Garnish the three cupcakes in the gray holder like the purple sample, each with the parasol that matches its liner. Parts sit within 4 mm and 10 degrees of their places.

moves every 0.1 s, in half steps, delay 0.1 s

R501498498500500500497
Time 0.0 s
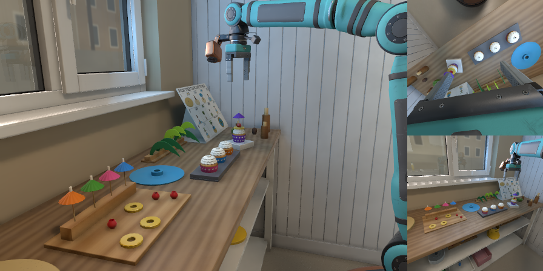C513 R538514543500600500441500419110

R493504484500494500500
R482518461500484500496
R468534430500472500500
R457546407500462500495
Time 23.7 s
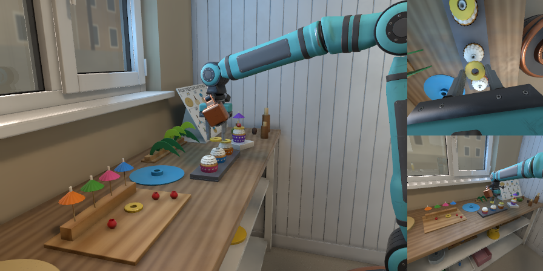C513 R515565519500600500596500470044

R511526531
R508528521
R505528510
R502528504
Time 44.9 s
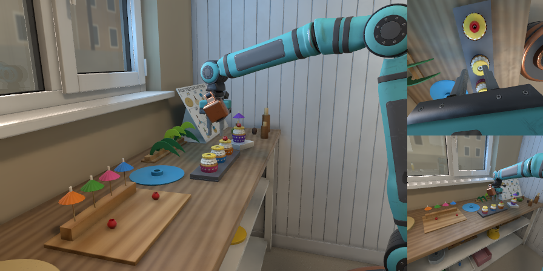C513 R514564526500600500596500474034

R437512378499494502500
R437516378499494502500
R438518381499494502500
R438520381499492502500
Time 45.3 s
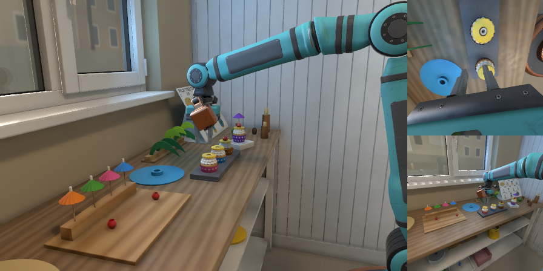C513 R501566503500600501598500478034

R438520381497492501500
R437522378497492501500
R436524380498492499500
R438524381500492500500
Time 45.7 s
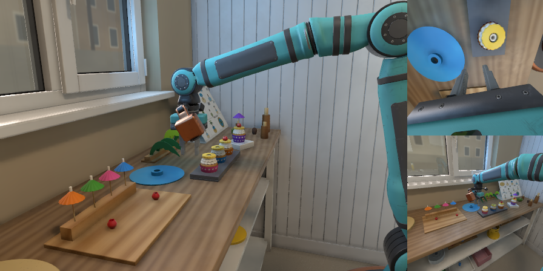C513 R492570485500600500598500482034

R439524382
R439526382499496502500
R438532384
R441534390
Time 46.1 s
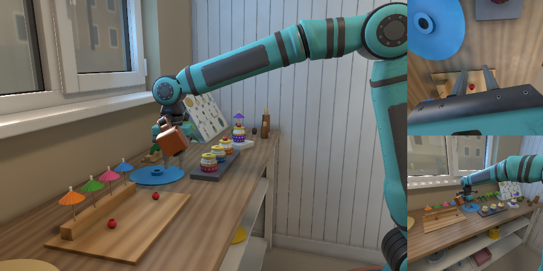C513 R481575464501600501599500485034

R450532403499498502500
R461526423499496502500
R477516450
R488508474
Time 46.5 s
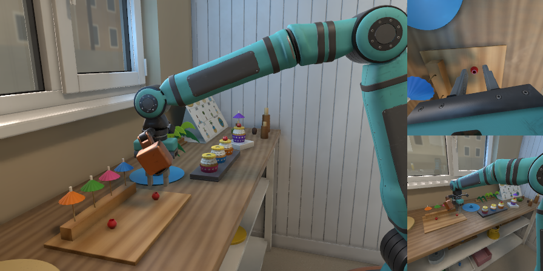C513 R472580448500600501599500487034

hold
R499498497
hold
hold
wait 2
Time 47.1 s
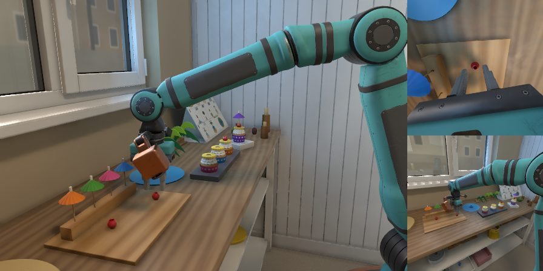C513 R470581446500600500599500487034

R503496502
R505496503
hold
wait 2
R502512501500500500497
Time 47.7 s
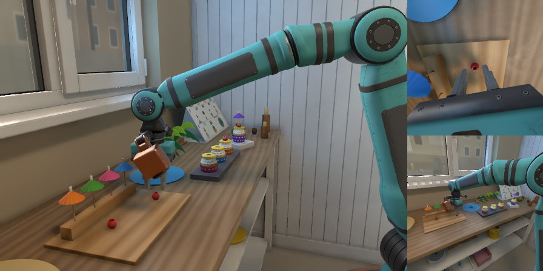C513 R471581446500600500599500487034

R502528501
R502536501
R503530499
R503516499
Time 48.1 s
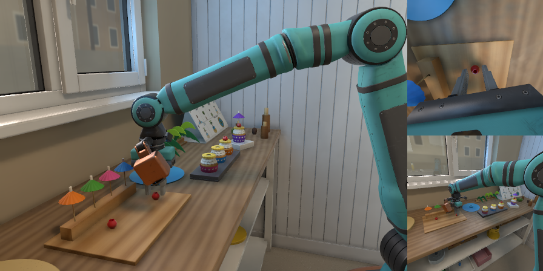C513 R471586446500600500599500487031

hold
R502498501500500500497
R502498501500500500496
hold
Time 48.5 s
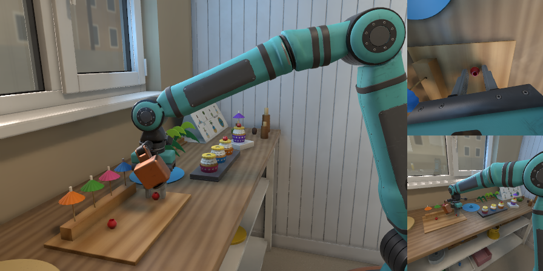C513 R471588446500600500599500487027

R503498499499500502497
hold
R503496499500500500497
R502496501
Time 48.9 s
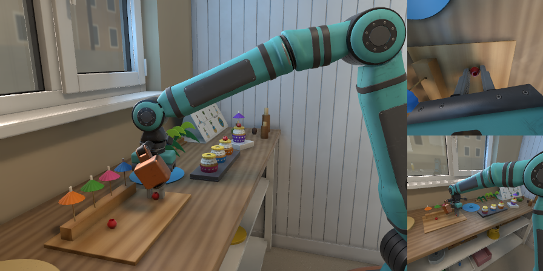C513 R471588446500600500599500487021

R502496501500500500497
hold
hold
hold
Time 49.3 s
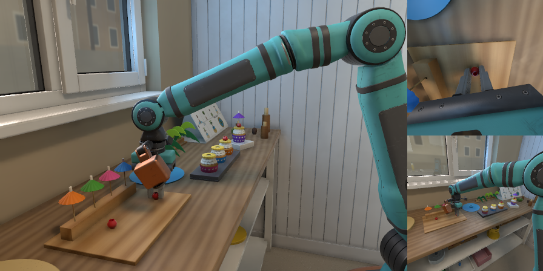C513 R471588446500600500599500487019

R510478511
R518458528
R536442556
R550442578
R562448598
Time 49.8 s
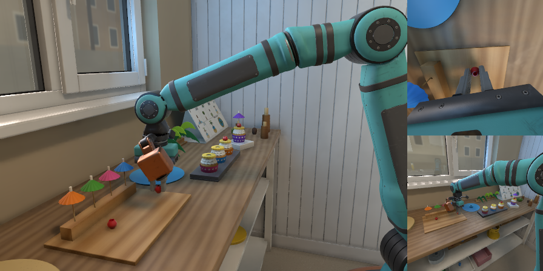C513 R473582450500600500599500487019

R565454604
R567458608
R567462608
R567464608
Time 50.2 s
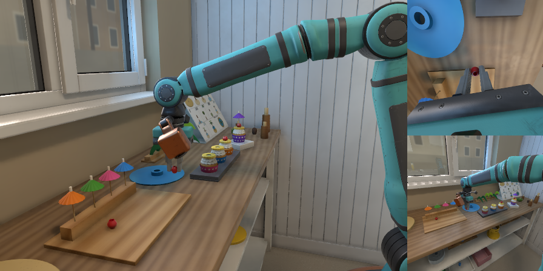C513 R484574467500600499599500487019

R568466606
R570468607
R569470609
R568472611
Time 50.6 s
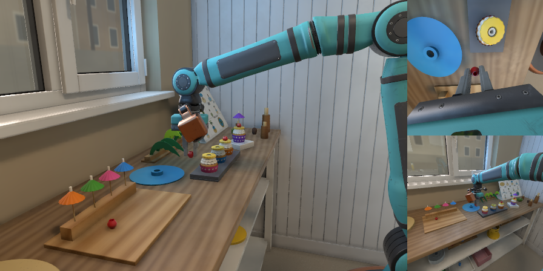C513 R495568486499600499599500487019

R568476611
R569480609
R567486608
R558492595
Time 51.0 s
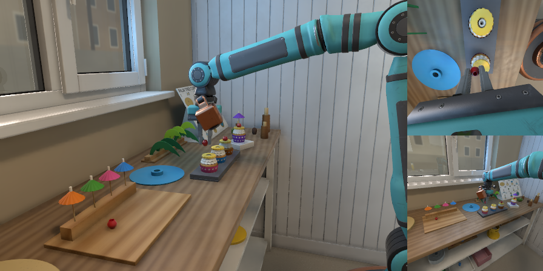C513 R507564505499600499599500487019

R548500577
R534502552
R521502530
R509500513
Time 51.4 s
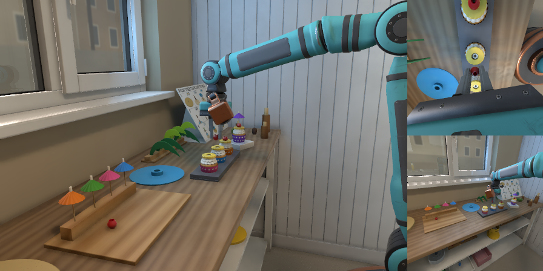C513 R516564520499600499599500487019

hold
hold
hold
hold
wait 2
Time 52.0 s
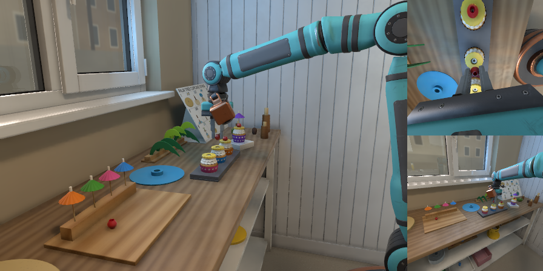C513 R517564521500600500599500487019

hold
hold
R501498498
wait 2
R503510507
R503522514
R503532514
R503534507
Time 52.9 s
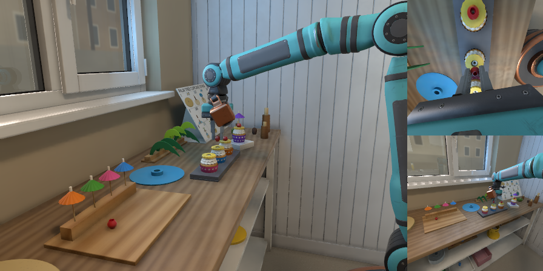C513 R517567523500600500599500487019

R502528501
R501522498
hold
hold
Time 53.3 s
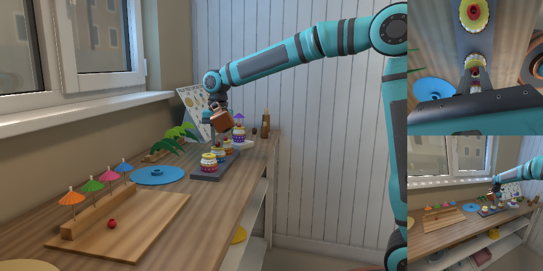C513 R517572524500600500599500487019

hold
hold
R503498499500500500515
hold
hold
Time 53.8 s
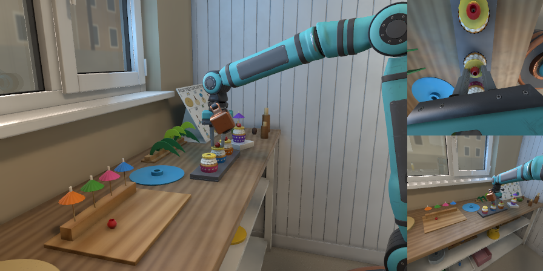C513 R517572523500600500599500487034

hold
R499484494500498500500
R494460487500494500500
R480446464500490500500
R462448429500486500500
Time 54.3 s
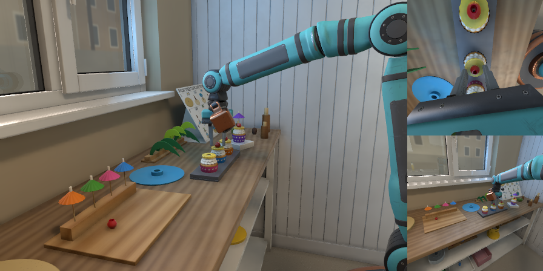C513 R517570523500600500599500488034

R446464405500482500500
R443482396500478500500
R445492402500472500500
R450500407499464502500
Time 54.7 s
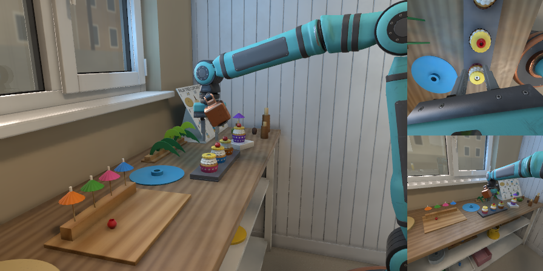C513 R509563509500600500600500498034

R449502404499456502500
R444506397499454502500
R440510389500456500500
R436512384500458500500
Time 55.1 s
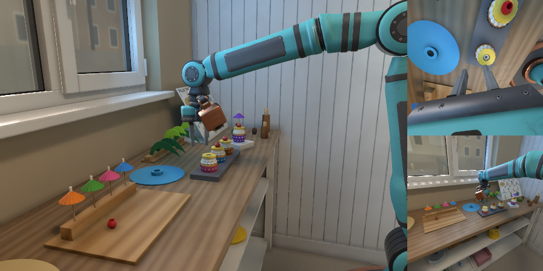C513 R498564490500600500597500526034

R434514383498462499500
R435514382497462501500
R435516382497464501500
R435518382499460502500
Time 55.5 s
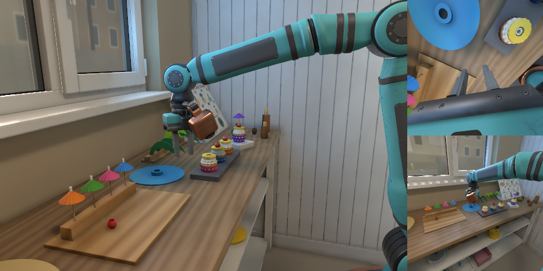C513 R488567472501600500589499545034

R436516384499458502500
R438518388499456502500
R442518393499456502500
R446518398499460502500
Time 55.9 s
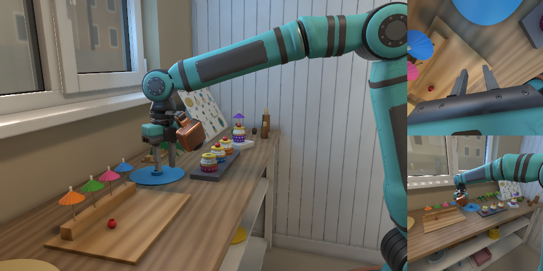C513 R476570452500600500575500566034

R446518398500466500500
R442520393498474499500
R438524388498480499500
R436528384497482501500
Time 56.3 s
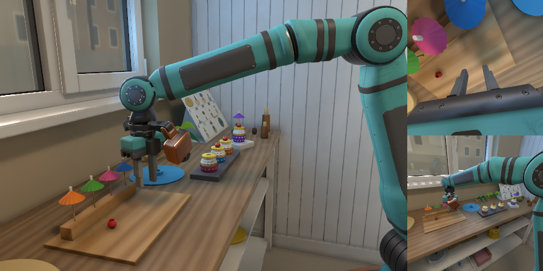C513 R466574433501600501559499581034

R440528392499482502500
R448526406499482502500
R464520430499486502500
R478512456499490502500
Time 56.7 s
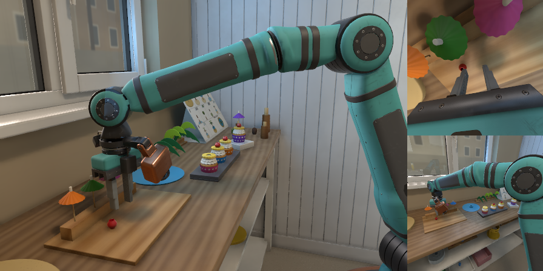C513 R455579414501600500550499587034

R490506478
hold
hold
hold
